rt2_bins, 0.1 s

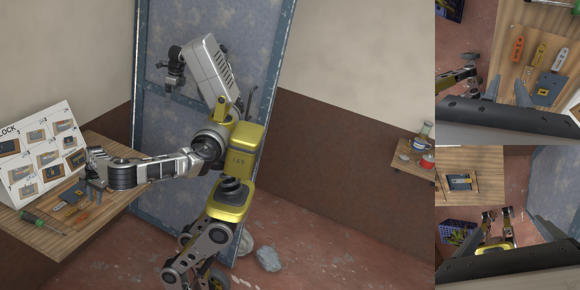R 304 -181 1153, 0 0 -100, 0 -100 0, 110. L 423 278 893, 0 0 -100, 98 -20 0, 30. Base. Camera -237 1425 2005, 16 -83 -53, -95 -27 14

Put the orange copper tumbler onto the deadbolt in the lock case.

0 128 128 128 128 128 128 0 132 138 128 128 128 128 184 128 128 128
